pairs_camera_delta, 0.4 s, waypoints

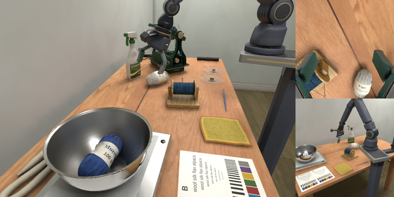R 6 -123 733, -32 83 46, -76 -51 39, 96. Camera 420, -2 -88 -47

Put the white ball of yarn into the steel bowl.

position x=+48 y=-57 z=+131 rotation rx=+1.6 ry=+6.9 rz=+2.5
